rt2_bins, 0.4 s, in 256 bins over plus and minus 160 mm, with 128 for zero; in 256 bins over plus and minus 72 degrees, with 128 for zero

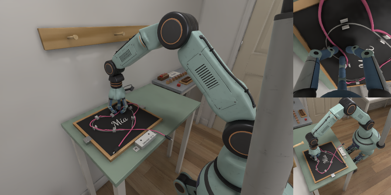R 530 55 806, -1 0 -100, -71 71 1, 24, tips 0 -20 146, 17 10 146, -17 10 146. Base. Camera -10 448 1271, 56 -66 -50, -75 -66 3

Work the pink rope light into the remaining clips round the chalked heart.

0 128 128 127 128 128 128 236 128 129 128 125 127 128 130 127 128 128 128 128
